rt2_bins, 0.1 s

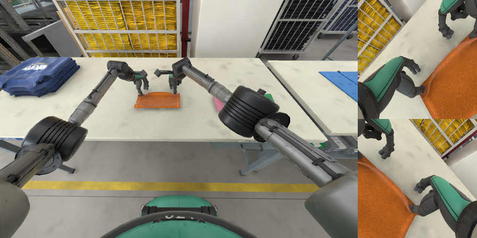R 709 31 829, -1 0 -100, 97 26 -1, 42, tips 15 18 124, 24 75 126, 6 76 125, -10 40 66, -22 39 59. L 704 210 827, -1 -1 -100, -97 25 1, 42, tips 15 -18 124, 24 -76 125, 6 -75 125, -10 -40 66, -22 -39 60. Base. Head 0 45. Camera 137 0 1282, 61 0 -79, 0 -100 0

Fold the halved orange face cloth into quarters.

0 129 128 128 128 128 128 143 128 128 128 128 128 128 128 128 128 128 128 128 128 128 128 132 128 129 128 128 128 142 128 128 128 128 128 128 128 128 128 128 128 128 128 128 128 128 128 128 128 128
